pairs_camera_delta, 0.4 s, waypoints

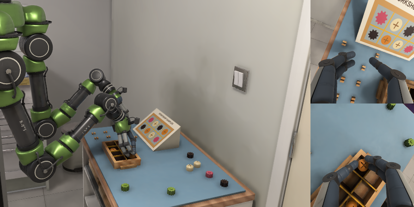R -97 200 1362, 34 94 -4, -34 9 -94, 18, tips 0 -18 145, 12 14 145, -12 20 147. L -157 66 1641, 37 82 42, 60 13 -79, 32, tips 0 25 145, 12 -24 146, -12 -24 147. Base. Camera 683, 5 -95 -31

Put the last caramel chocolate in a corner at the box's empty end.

R: position x=+0 y=+2 z=+1 rotation rx=+0.0 ry=+0.1 rz=-0.1 grip=+3 thumb thumb_x=+0 thumb_y=-2 thumb_z=+0 index index_x=+0 index_y=+2 index_z=+0 middle middle_x=+0 middle_y=+2 middle_z=+0 | L: position x=+0 y=+0 z=+0 grip=-1 thumb thumb_x=+0 thumb_y=+0 thumb_z=+0 index index_x=+0 index_y=+0 index_z=+0 middle middle_x=+0 middle_y=+0 middle_z=+0 | base forward=+0 left=+0 turn_left=+0.0
